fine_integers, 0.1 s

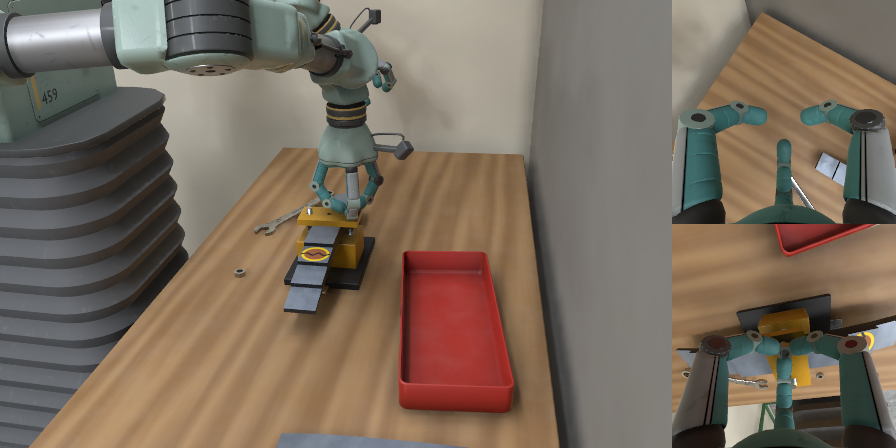R 500 88 933, -1 0 -100, -65 -76 0, 13, tips 0 -14 132, 13 8 132, -12 7 132. L 497 419 1039, 57 25 -78, 75 -55 37, 41, tips 0 28 133, 25 -14 133, -25 -14 133. Base. Camera 699 -824 1368, -21 87 -44, 98 21 -4
50012,8828,93303,-29459,10910,119,1285,0,-1429,13165,1259,823,13191,-1196,718,13155,49666,41876,103919,25064,14488,10078,4114,0,2826,13283,2495,-1433,13286,-2487,-1430,13313,0,0,0

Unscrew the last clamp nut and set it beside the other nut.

50065,8875,93343,-31338,2637,134,0,0,-1106,12976,661,321,12791,-688,388,12836,49665,41875,103916,25063,14487,10076,4093,0,2821,13248,2470,-1416,13274,-2467,-1408,13301,12,2,3
